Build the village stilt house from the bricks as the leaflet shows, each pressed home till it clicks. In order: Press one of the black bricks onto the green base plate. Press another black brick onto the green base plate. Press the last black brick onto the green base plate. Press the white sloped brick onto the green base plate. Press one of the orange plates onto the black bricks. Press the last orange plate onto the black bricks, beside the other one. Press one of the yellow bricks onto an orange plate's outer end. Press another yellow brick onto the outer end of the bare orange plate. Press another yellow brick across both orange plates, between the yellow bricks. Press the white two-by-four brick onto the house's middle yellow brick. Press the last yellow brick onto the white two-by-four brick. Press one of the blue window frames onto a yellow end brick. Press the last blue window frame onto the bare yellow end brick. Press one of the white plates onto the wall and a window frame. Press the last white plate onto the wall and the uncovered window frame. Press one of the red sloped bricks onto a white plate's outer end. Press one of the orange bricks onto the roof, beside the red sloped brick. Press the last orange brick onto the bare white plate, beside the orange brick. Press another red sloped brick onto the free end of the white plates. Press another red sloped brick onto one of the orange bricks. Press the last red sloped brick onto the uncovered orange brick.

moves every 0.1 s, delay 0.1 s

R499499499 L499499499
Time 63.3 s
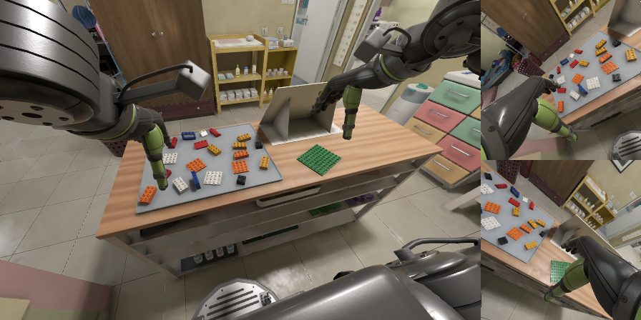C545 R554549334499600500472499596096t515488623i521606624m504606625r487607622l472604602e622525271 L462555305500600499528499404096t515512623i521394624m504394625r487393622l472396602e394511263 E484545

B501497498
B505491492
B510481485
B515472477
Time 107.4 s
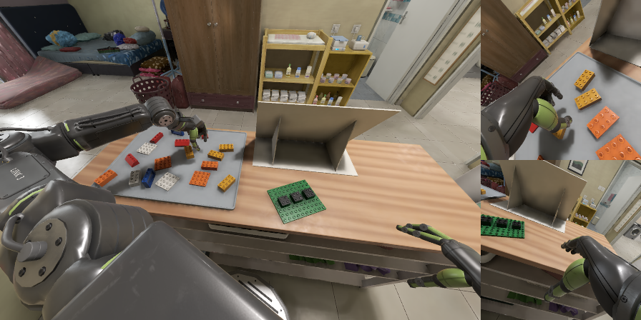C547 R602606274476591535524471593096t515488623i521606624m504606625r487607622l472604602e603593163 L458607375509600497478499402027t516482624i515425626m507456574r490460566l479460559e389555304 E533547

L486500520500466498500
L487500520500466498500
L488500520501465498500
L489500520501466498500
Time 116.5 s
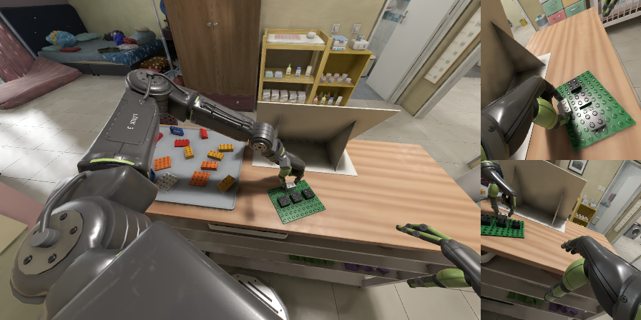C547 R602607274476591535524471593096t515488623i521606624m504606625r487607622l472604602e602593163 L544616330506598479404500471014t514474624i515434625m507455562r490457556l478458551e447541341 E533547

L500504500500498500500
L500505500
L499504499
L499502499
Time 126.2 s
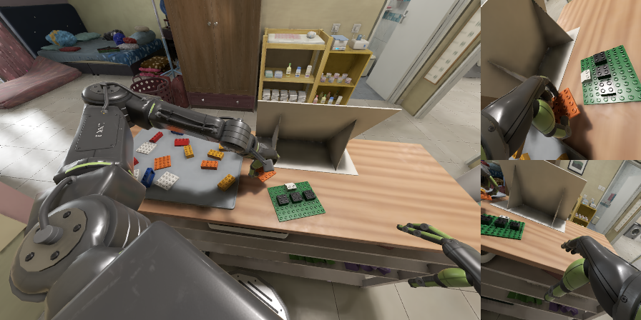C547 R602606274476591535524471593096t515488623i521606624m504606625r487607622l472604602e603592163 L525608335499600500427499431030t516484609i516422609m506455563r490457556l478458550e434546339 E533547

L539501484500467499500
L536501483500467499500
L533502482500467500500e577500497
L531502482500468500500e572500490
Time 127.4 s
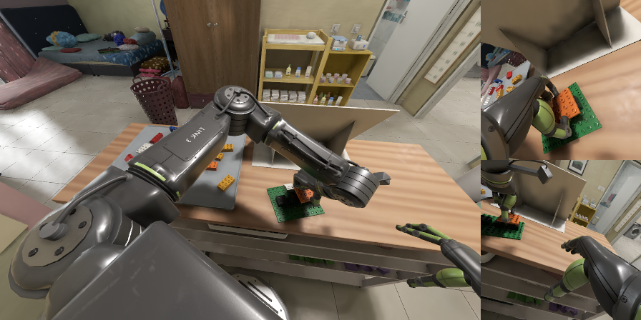C547 R602607274476591534524471593096t515488623i521606624m504606625r487607622l472604602e602593163 L554615320500600500519500402030t516484609i516422609m506455563r490457556l478458550e495546332 E533547

hold
hold
hold
Li503516495
L497499500
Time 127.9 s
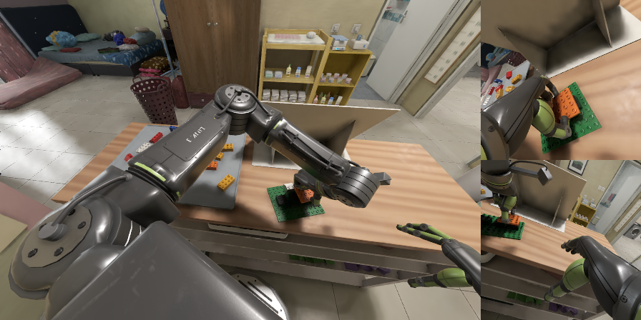C547 R602606274476591535524471593096t515488623i521606624m504606625r487607622l472604602e602592163 L554614320500600500519500402030t516484609i516422609m506455563r490457556l478458550e496545332 E533547

hold
L497498500
hold
hold
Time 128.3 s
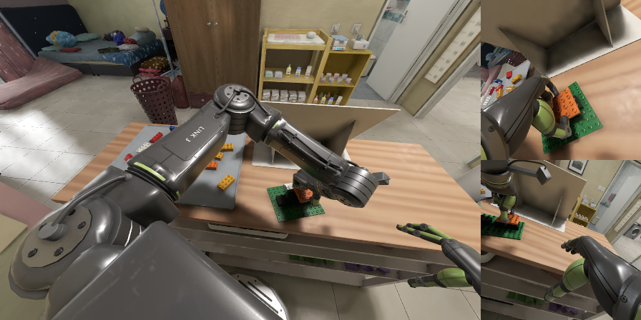C547 R602606274476591535524471593096t515488623i521606624m504606625r487607622l472604602e602592163 L554614320500600500519500402030t516484609i516422609m506455563r490457556l478458550e495545333 E533547

hold
L500504500
L501509500500500501500
L501508499
L500505499
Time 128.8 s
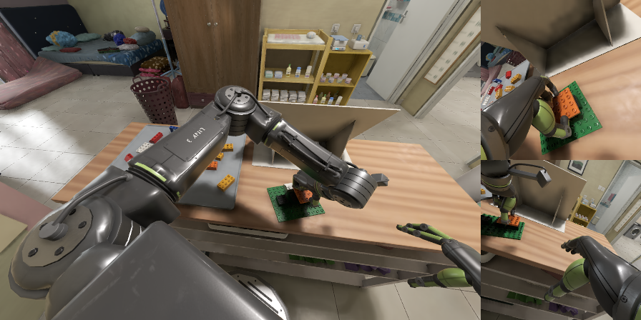C547 R602606274476591535524471593096t515488623i521606624m504606625r487607622l472604602e602592163 L554617320499600500519500402030t516484609i516422609m506455563r490457556l478458550e496547332 E533547

L498502500
hold
hold
hold
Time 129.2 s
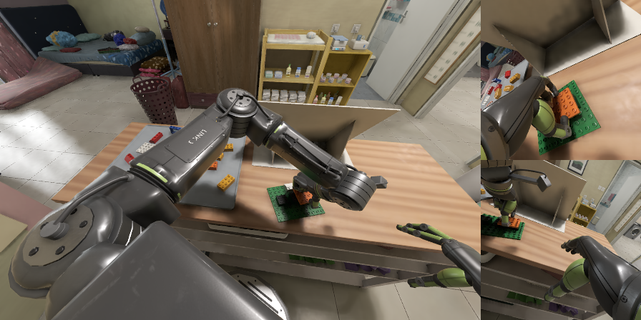C547 R602606274476591535524471593096t515488623i521606624m504606625r487607622l472604602e602593163 L554617320499600500519500402030t516484609i516422609m506455563r490457556l478458550e496547332 E533547

L498505500499500500500
L498509499498500500500
L498511499
L498513499498500501500
L498512499
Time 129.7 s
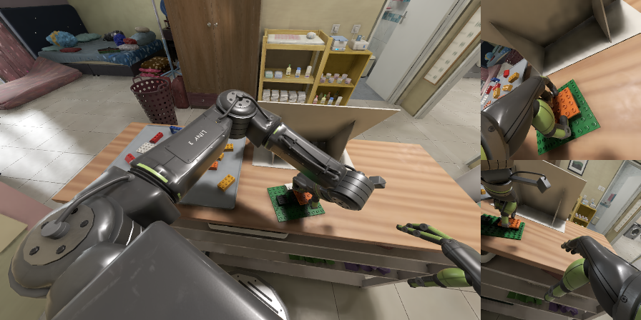C546 R602606274476591535524471593096t515488623i521606624m504606625r487607622l472604602e603593163 L555619320500600499520499402030t514483607i516422608m506455563r490457556l478458550e496549333 E533547

hold
hold
L498503499500500500500t501492499i501509498
L499495499501500500500t500500501i500501500
L499491500t499502501i499498503
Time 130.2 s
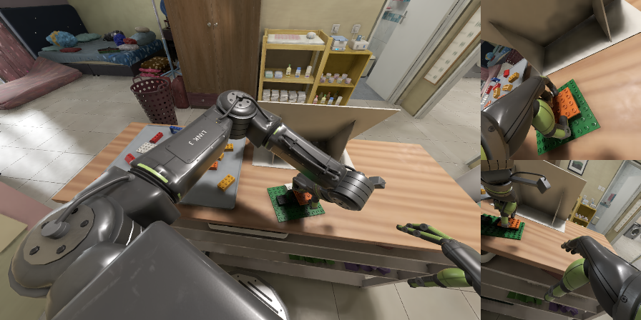C547 R602606274476591535524471593096t515488623i521606624m504606625r487607622l472604602e602593163 L554618320499600499520499402030t514483608i516422608m506455563r490457556l478458550e496548332 E533547

L499488500t499504503i500497505
L498486500t499507507i499492512m500501503r500501502l500501501
L497484500t500510514i499489515m500501506r500504504l501502505
L490482505t499509513m500500506r500501505l500502504e491487504
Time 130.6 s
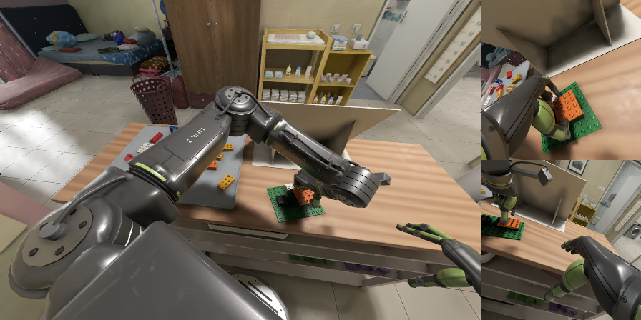C547 R602606274476591535524471593096t515488623i521606624m504606625r487607622l472604602e602592163 L554613320499600500520500402042t514491616i515412621m506456566r490458558l478459552e495546332 E533547

L480481511500499500500t500506508m500500506r500501503l501502506e482485508
L466485518t503501502m500500505r500499504e468476512
L453490524500499500500t504500501l501500504e456476514
L445492528500498500500t502501500m500500502r500499503l500500502e445484515
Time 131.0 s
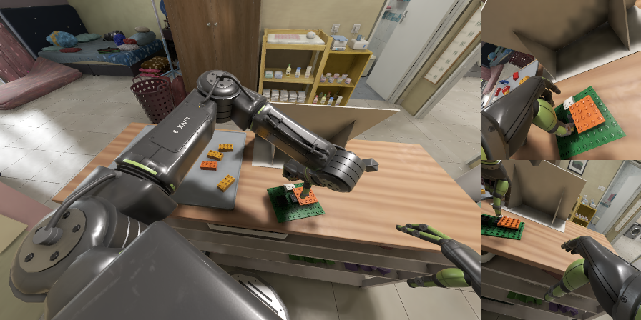C547 R601607274476591535524471593096t515488623i521606624m504606625r487607622l472604602e602593163 L540607327499600500521500402048t516496624i515409626m506456573r490459563l479461558e482537337 E533547

L441494529500498500500t499502500r500500502e438493513
L440496529500498500500m500500501e432497509
L439496527500498500500r500501501e431499502
L438497525500497500500r500501501e430502495
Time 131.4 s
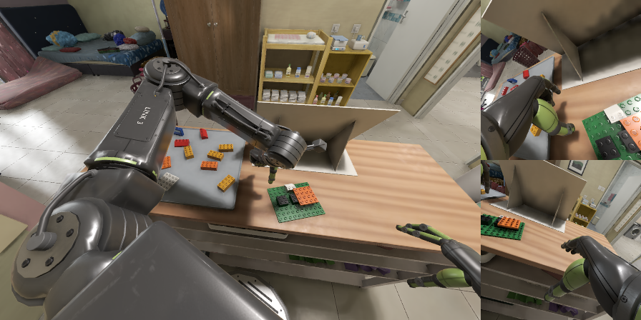C547 R602607274476591535524471593096t515488623i521606624m504606625r487607622l472604602e602593162 L515605339500600499524499403050t515498624i515409626m506456574r490459565l478461559e452535341 E533547

L437498524e427505488
L437499522500498501500
L437499521501498501500
L436500519501497500500
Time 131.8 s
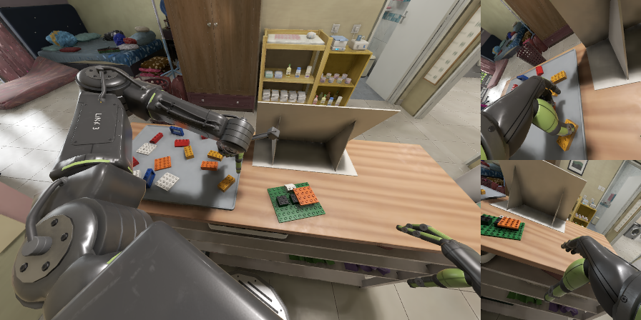C547 R602607274476591535524471593096t515488623i521606624m504606625r487607622l472604602e603593162 L488605349500600500527500404050t515498624i515409626m506456574r490460566l478461559e420539333 E533547

L435500517500497500500
L434501515500497500500
L435502513
L434503511500497501500
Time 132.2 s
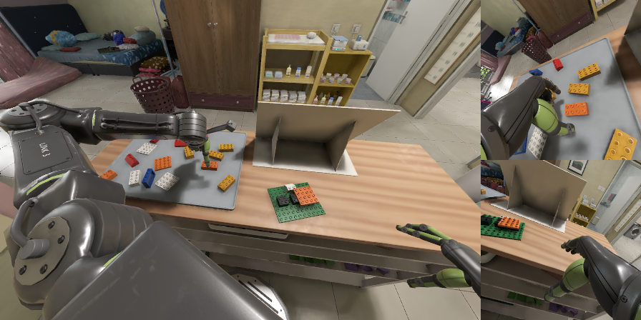C547 R602607274476591535524471593096t515488623i521606624m504606625r487607622l472604602e603593163 L460605356501600499530499405050t515498624i515409626m506456574r490460566l478461559e394551311 E533547

L434503509500497501500e465530439
L436505506501497501500e474527441
L440506504e483522447
L449506502500498501500e489516457
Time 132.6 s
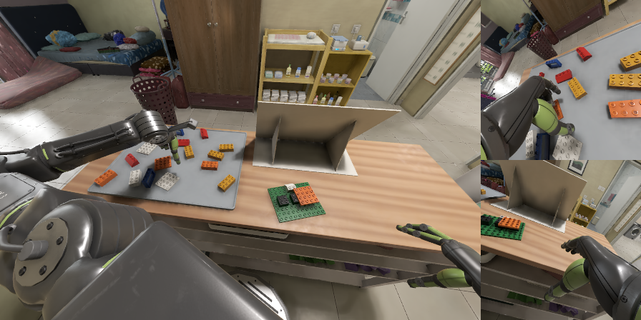C547 R602606274476591535524471593096t515488623i521606624m504606625r487607622l472604602e603593163 L432607359500600500534500406050t515498624i515409626m506456574r490460566l478461559e382562286 E533547

L460507501500498500500
L473508501
L483508500
L492505500
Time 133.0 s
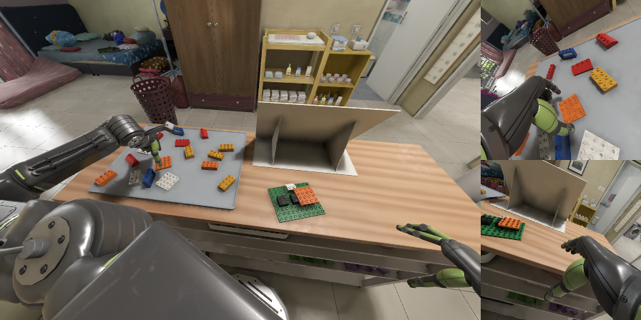C547 R602606274476591535524471593096t515488623i521606624m504606625r487607622l472604602e603593163 L419611359500600500535500406050t515498624i515409626m506456574r490460566l478461559e380566275 E533547

hold
hold
hold
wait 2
L503499501
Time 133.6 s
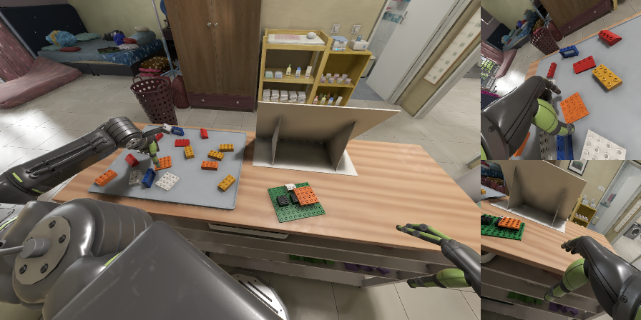C547 R602606274476591535524471593096t515488623i521606624m504606625r487607622l472604602e603593163 L418611359500600500535500406050t515498624i515409626m506456574r490460566l478461559e380566275 E533547

hold
L502499501
hold
hold
L503504502t500499500
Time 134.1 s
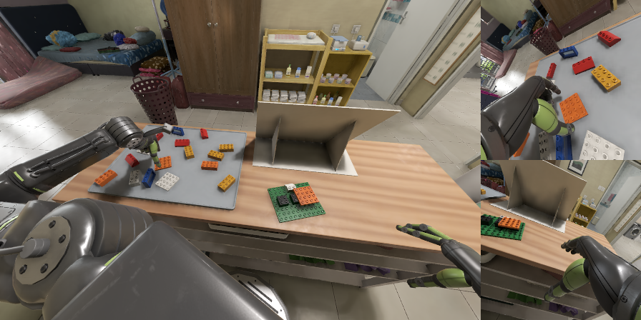C547 R602606274476591535524471593096t515488623i521606624m504606625r487607622l472604602e603593163 L419611359500600500535500406050t515498624i515409626m506456574r490460566l478461559e380565275 E533547

L504510503500501500500t500496500i500502500
L503516503t500491500i500506500m500500497r500500498l501499498
L502519502500501500500t500498500i501500500m500501500r500500501l501500500e501502502
L501515501t500503500i500498500m500500501r500500501l500500501e501503501
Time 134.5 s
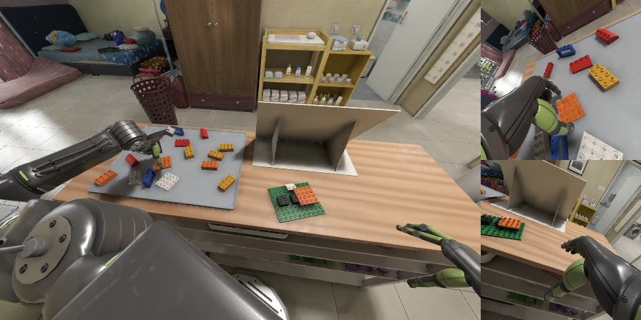C547 R602606274476591535524471593096t515488623i521606624m504606625r487607622l472604602e603593163 L420617360500600500534500406042t515492624i515412626m506456573r490460565l479461558e380565277 E533547

L501509500
L501504500
hold
Lt500501500
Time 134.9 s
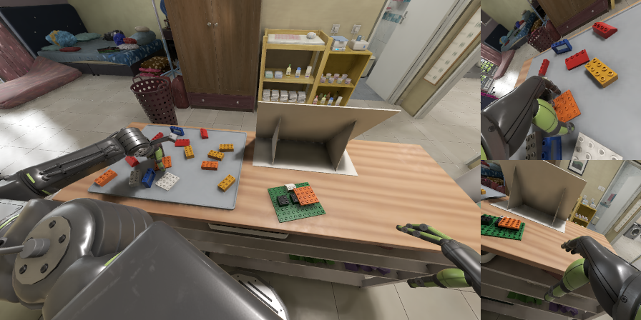C547 R602606274476591535524471593096t515488623i521606624m504606625r487607622l472604602e603593163 L420620360500600500534500406049t515497624i515409626m506456574r490460566l478461560e380565277 E533547

hold
Lt500499499i500502498
L500501500t500495492i500503496
L500502500i500505493
L501504500t500497493i500504492
L501504500t500495491i500504492
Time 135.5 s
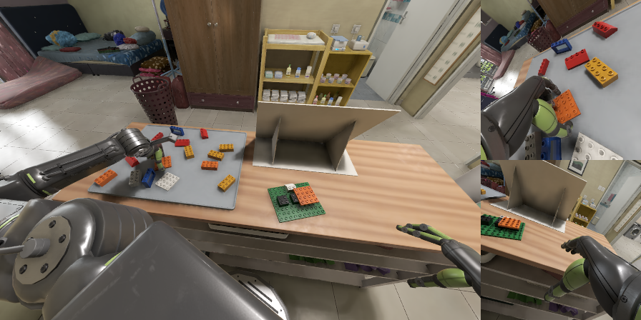C547 R602606274476591535524471593096t515488623i521606624m504606625r487607622l472604602e603593163 L420621360500600500534500406041t515491617i515415620m506456574r490460566l478461560e380565277 E533547

L501503500t500494491i500504492
L501502500t501494492i501504492
Lt499499500i500501499
L501501501t499494501i501509502m500500498r500500499l500500499
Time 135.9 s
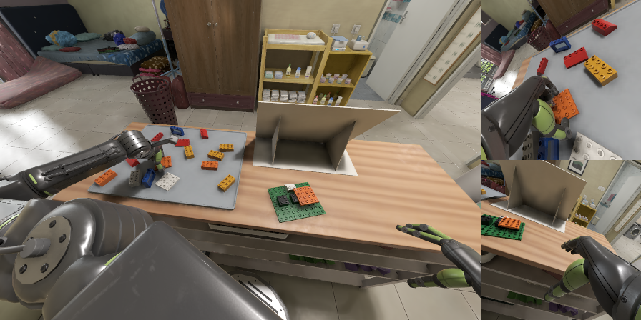C547 R602606274476591535524471593096t515488623i521606624m504606625r487607622l472604602e603593163 L420623360500600500534500406035t516487609i515416610m506456574r490460566l478461560e380565277 E533547

Lt500487499i502517500m500500497r500500497l501500497
L500500500t501480496i503521496m500500497
Lm500500497r500500497l501499497
L501500500m500500497r500500497l501500498
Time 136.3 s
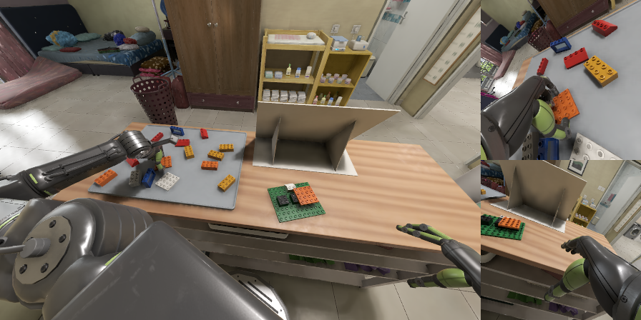C547 R602606274476591535524471593096t515488623i521606624m504606625r487607622l472604602e603593163 L420622360500600501534501406035t516487611i515418613m506456571r490460563l479461557e380565277 E533547

L501497500m500500497r500500497l500500498
L501491500m500500497r500500497l500500498
L504482500m500500497r500500497l500500498
L511476501
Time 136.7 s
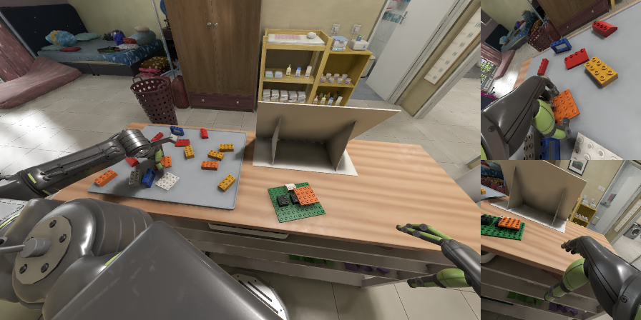C547 R602606274476591535524471593096t515488623i521606624m504606625r487607622l472604602e603593163 L420620360500600500534500406035t516487611i515418613m506456567r490460560l479460554e380565277 E533547

L528478504m500500497r500499498l500499498e504495523
L544483506e509492539
L556487505500501500500
L563490502m500499498r499499499l500499499
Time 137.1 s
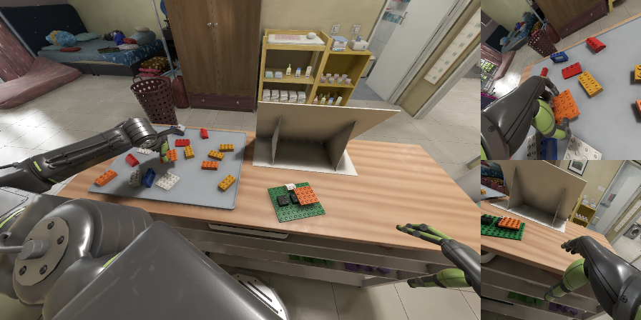C547 R602606274476591535524471593096t515488623i521606624m504606625r487607622l472604602e603593163 L434612362500600500534500406035t516487611i515418613m506456564r491459558l479459552e384561292 E533547

L566492497499502500500
L566494492
L565496487500502500500r500499499
L564497484500502500500e552471552
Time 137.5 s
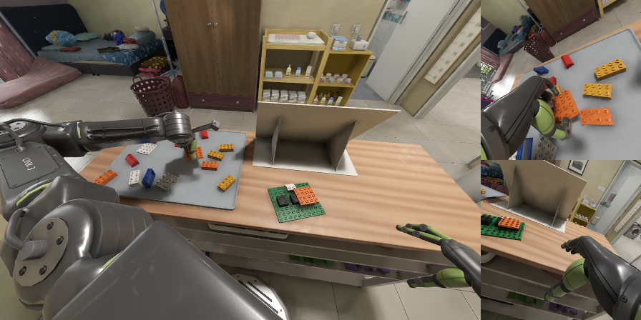C547 R602607274476591534524471593096t515488623i521606624m504606625r487607622l472604602e603593163 L462609360500600500532500405035t516487611i515418613m506455563r490458557l478459551e399548317 E533547

L563498480500502500500e558473547
L562497477500503500500e563478540
L560499473499503499500e567484532
L558499471499503499500e570488525
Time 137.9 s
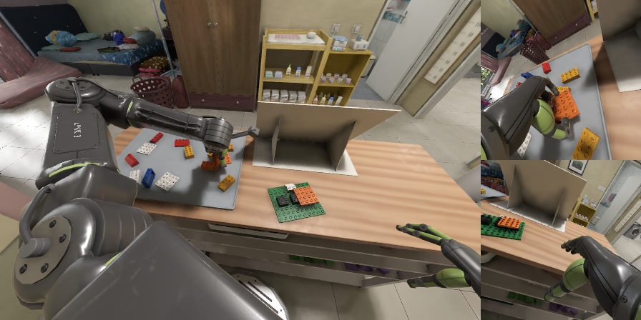C547 R602606274476591534524471593096t515488623i521606624m504606625r487607622l472604602e603593163 L489608351499600500528500404035t516487611i515418613m506455563r490458556l478459551e426538335 E533547

L557500468500503499500e572492519
L556501465500503500500e573498513
L554502463500503500500e571500506
L551503462500503499500e568502499
